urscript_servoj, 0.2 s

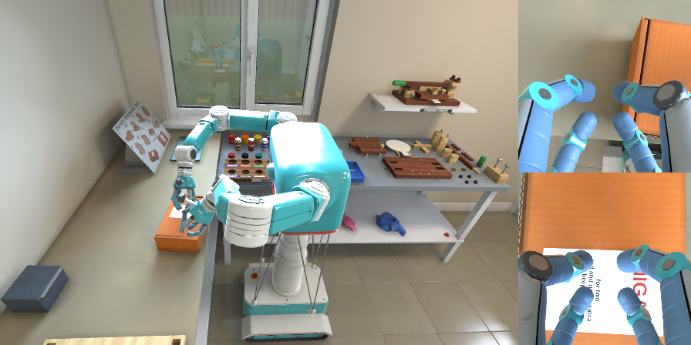R joints 91 31 -81 84 -75 49 -66, 492 65 110, 3 57 -82, 67 -62 -41, 32, tips 0 -22 123, 22 0 123, 0 24 124, -22 0 124. L joints 114 72 -107 139 59 -68 -121, 445 236 170, 62 5 -79, 61 -66 44, 23, tips 0 18 123, 19 0 123, 0 -18 123, -19 0 123. Torso joints 364. Base. Camera 268 895 877, -7 -81 -58, -100 5 5
servoj([1.5926, 0.5414, -1.4178, 1.4711, -1.3144, 0.8482, -1.1469]) # right
rq_move(189) # right
set_thumb([0.000, -0.022, 0.123]) # right
set_index([0.022, 0.000, 0.123]) # right
set_middle([0.000, 0.024, 0.124]) # right
set_ring([-0.022, 0.000, 0.124]) # right
servoj([1.9944, 1.2609, -1.8704, 2.4287, 1.0228, -1.1825, -2.1071]) # left
rq_move(208) # left
set_thumb([0.000, 0.018, 0.123]) # left
set_index([0.019, 0.000, 0.123]) # left
set_middle([0.000, -0.018, 0.123]) # left
set_ring([-0.019, 0.000, 0.123]) # left
set_torso([0.364])
set_base([0.000, 0.000, 0.0000])

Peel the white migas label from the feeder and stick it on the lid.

servoj([1.6165, 0.5636, -1.4692, 1.5931, -1.4011, 0.7845, -0.9628]) # right
rq_move(194) # right
set_thumb([0.000, -0.021, 0.124]) # right
set_index([0.021, 0.000, 0.123]) # right
set_middle([0.000, 0.022, 0.123]) # right
servoj([1.9933, 1.2607, -1.8709, 2.4279, 1.0217, -1.1819, -2.1071]) # left
set_index([0.018, 0.000, 0.123]) # left
set_middle([0.000, -0.019, 0.123]) # left
set_ring([-0.018, 0.000, 0.123]) # left
set_base([0.000, 0.000, -0.0006])
